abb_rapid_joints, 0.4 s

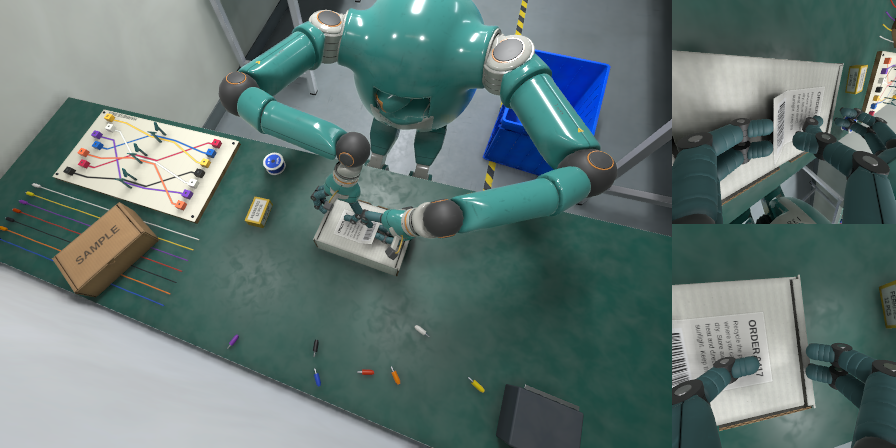R joints 126 49 -82 106 -95 94 0, 520 -72 75, 26 -19 -95, -12 -98 16, 45, tips 0 -33 130, 12 29 131, -12 29 131. L joints 107 63 -66 97 -64 64 -42, 535 37 91, -5 -61 -79, -6 -79 61, 18, tips 0 17 130, 12 -18 133, -12 -18 131. Torso joints 347. Base. Camera 814 133 824, -33 -24 -91, -35 93 -12
T_ROB_R: MoveAbsJ [126.2,48.9,-82.0,106.0,-94.8,94.3,-0.4], vmax, fine, tool0;
T_ROB_R: g_MoveTo 44.9;
T_ROB_R: Set_thumb [0.0,-33.0,130.0];
T_ROB_R: Set_index [11.5,29.1,130.7];
T_ROB_R: Set_middle [-11.5,29.0,130.6];
T_ROB_L: MoveAbsJ [107.3,63.4,-66.0,96.7,-63.8,64.3,-41.6], vmax, fine, tool0;
T_ROB_L: g_MoveTo 17.9;
T_ROB_L: Set_thumb [0.0,17.0,129.5];
T_ROB_L: Set_index [11.5,-17.9,132.9];
T_ROB_L: Set_middle [-11.5,-18.1,130.6];
Set_torso [347.4];
Set_base [0.0,0.0,0.0];

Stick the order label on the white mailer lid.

T_ROB_R: MoveAbsJ [125.8,48.8,-82.5,105.9,-95.1,94.3,-0.6], vmax, fine, tool0;
T_ROB_R: g_MoveTo 43.9;
T_ROB_R: Set_thumb [0.0,-31.4,131.4];
T_ROB_R: Set_index [11.5,28.6,130.1];
T_ROB_R: Set_middle [-11.5,29.0,130.9];
T_ROB_L: MoveAbsJ [102.9,69.6,-62.8,91.8,-59.4,69.8,-52.7], vmax, fine, tool0;
T_ROB_L: g_MoveTo 28.2;
T_ROB_L: Set_thumb [0.0,22.3,129.5];
T_ROB_L: Set_index [11.5,-24.1,129.0];
T_ROB_L: Set_middle [-11.5,-21.0,131.0];
Set_base [-0.1,0.0,0.0];
